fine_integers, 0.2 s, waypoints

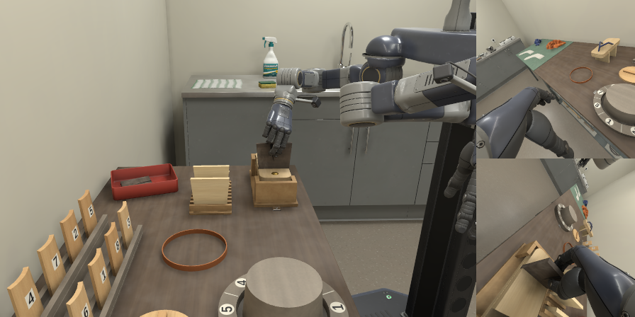R 451 -180 129, 33 -9 -94, 27 96 0, 5, tips 15 36 124, 24 56 125, 7 56 125, -10 40 63, -21 39 57. L 404 435 250, 22 -14 -97, -57 -82 -1, 96, tips 15 12 123, 21 -106 124, 4 -106 125, -13 -107 122, -28 -104 102. Base. Camera 866 823 525, -27 -89 -36, -96 29 0
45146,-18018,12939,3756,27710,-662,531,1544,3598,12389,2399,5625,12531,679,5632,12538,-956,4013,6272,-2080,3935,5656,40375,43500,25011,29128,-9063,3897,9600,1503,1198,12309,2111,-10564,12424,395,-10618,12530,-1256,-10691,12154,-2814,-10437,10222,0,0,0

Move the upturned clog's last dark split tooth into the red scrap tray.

45107,-18020,13885,3754,27708,-668,0,1626,4892,11932,2217,4876,12272,569,4833,12190,-959,4017,6054,-2034,3934,5436,40360,43496,25022,29138,-9067,3907,9600,1501,1195,12310,2112,-10563,12425,394,-10616,12531,-1257,-10692,12153,-2815,-10436,10223,-2,-2,2
